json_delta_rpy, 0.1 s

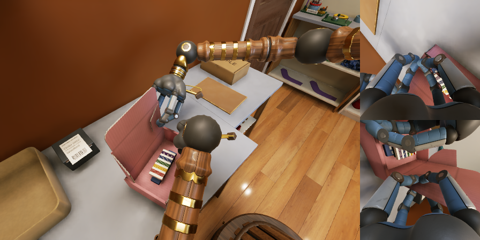R 703 14 157, -22 82 -53, 59 55 60, 8, tips 0 -15 176, 13 -5 171, -1 13 174, -12 2 175. L 588 -51 91, 36 -37 -86, -93 -6 -37, 0, tips 0 3 170, 14 -1 178, 3 -13 178, -14 -1 178. Base. Camera 379 229 623, 44 -46 -77, -73 -68 -1

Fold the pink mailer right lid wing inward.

{"right": {"position": {"x": -1.5, "y": -2.7, "z": -1.9}, "grip": 0.00, "thumb": {"thumb_x": 0.0, "thumb_y": -10.5, "thumb_z": 7.6}, "index": {"index_x": 7.0, "index_y": -3.5, "index_z": 5.0}, "middle": {"middle_x": -0.9, "middle_y": 12.0, "middle_z": 9.1}, "ring": {"ring_x": -13.0, "ring_y": 2.0, "ring_z": 10.0}}}
